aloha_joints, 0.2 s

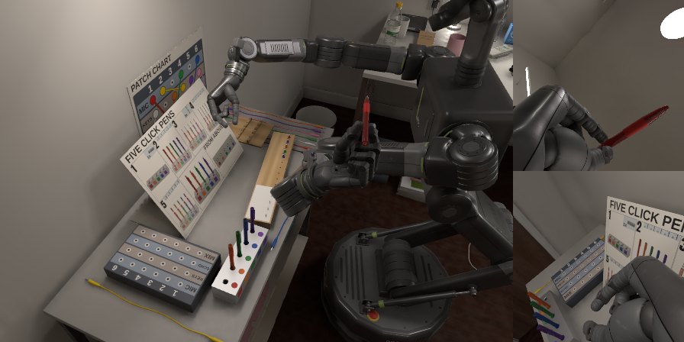R joints 96 9 -74 46 120 -59 28, 630 91 1058, -44 72 -53, 89 42 -17, 4, tips 15 33 124, 16 61 125, 6 43 75, -10 40 66, -21 39 60. L joints 73 -22 61 103 147 -78 -115, 330 383 1292, -3 5 100, 99 -11 3, 0, tips 15 -37 125, 16 -56 126, 6 -44 67, -10 -42 59, -22 -41 53. Torso joints 227. Base. Camera 441 916 1695, 10 -71 -70, -99 -14 0
[1.279, -0.392, 1.073, 1.791, 2.571, -1.360, -2.015, 0.00, 0.015, -0.037, 0.125, 0.016, -0.056, 0.126, 0.006, -0.044, 0.067, -0.010, -0.042, 0.059, -0.022, -0.041, 0.053, 1.681, 0.162, -1.287, 0.798, 2.095, -1.033, 0.485, 0.04, 0.015, 0.033, 0.124, 0.016, 0.061, 0.125, 0.006, 0.043, 0.075, -0.010, 0.040, 0.066, -0.021, 0.039, 0.060, 0.227, 0.000, 0.000, 0.000]

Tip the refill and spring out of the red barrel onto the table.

[1.282, -0.396, 1.084, 1.787, 2.478, -1.328, -1.988, 0.00, 0.016, -0.045, 0.123, 0.017, -0.049, 0.124, 0.006, -0.044, 0.067, -0.010, -0.042, 0.059, -0.021, -0.041, 0.053, 1.679, 0.161, -1.287, 0.795, 2.095, -1.033, 0.482, 0.04, 0.015, 0.033, 0.124, 0.016, 0.061, 0.125, 0.006, 0.043, 0.075, -0.010, 0.040, 0.066, -0.021, 0.039, 0.059, 0.228, 0.000, 0.000, 0.000]
